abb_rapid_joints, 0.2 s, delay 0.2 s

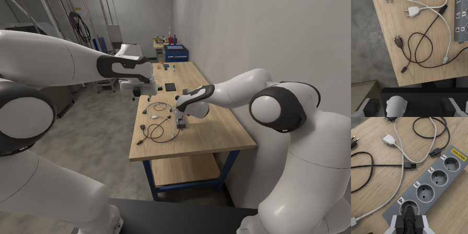R joints 15 24 18 113 32 14 -55, 657 10 115, 32 48 -82, 83 -56 0, 12. L joints 7 -10 6 119 1 70 12, 552 248 280, 0 0 -100, 0 -100 0, 80. Camera -79 6 666, 78 5 -63, 7 -100 0
T_ROB_R: MoveAbsJ [15.4,23.9,18.2,112.9,31.7,14.3,-54.9], vmax, fine, tool0;
T_ROB_R: g_MoveTo 12.5;
T_ROB_L: MoveAbsJ [6.6,-9.9,5.8,119.5,1.1,70.4,12.0], vmax, fine, tool0;
T_ROB_L: g_MoveTo 80.0;

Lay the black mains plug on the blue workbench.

T_ROB_R: MoveAbsJ [23.4,22.1,5.9,108.3,16.8,32.4,-37.2], vmax, fine, tool0;
T_ROB_R: g_MoveTo 0.5;
